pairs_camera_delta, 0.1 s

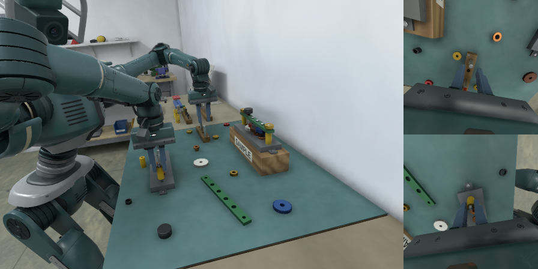R -122 92 636, 9 92 37, -97 16 -17, 17. L 10 -64 919, 8 92 38, -97 16 -17, 26. Base. Camera 384, -8 -92 -37

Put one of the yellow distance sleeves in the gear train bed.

R: position x=+0 y=+4 z=+3 rotation rx=+0.1 ry=+0.0 rz=-0.1 grip=-17 | L: rotation rx=+0.1 ry=+0.0 rz=+0.0 | base forward=+0 left=+0 turn_left=+0.0
